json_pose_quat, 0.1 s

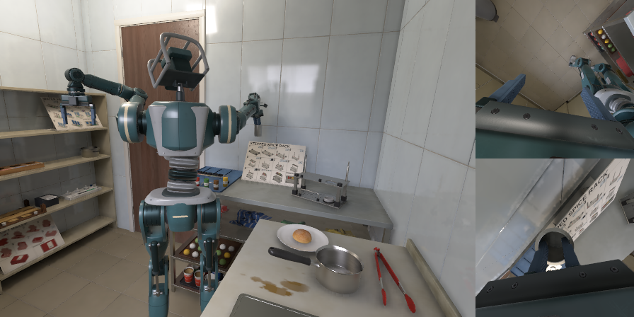R 608 -513 385, 10 -23 -97, -91 -41 0, 27. L 154 472 425, 0 0 -100, 0 -100 0, 110. Base. Camera -1067 -72 519, 96 -17 -22, -17 -99 3
{"right": {"position": [0.608, -0.513, 0.385], "rotation": [0.072, 0.832, -0.540, 0.107], "gripper": 0.027}, "left": {"position": [0.154, 0.472, 0.425], "rotation": [0.000, -1.000, 0.000, 0.000], "gripper": 0.110}, "base": [0.000, 0.000, 0.000]}

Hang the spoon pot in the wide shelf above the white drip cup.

{"right": {"position": [0.608, -0.512, 0.385], "gripper": 0.035}, "base": [0.002, 0.005, -0.026]}
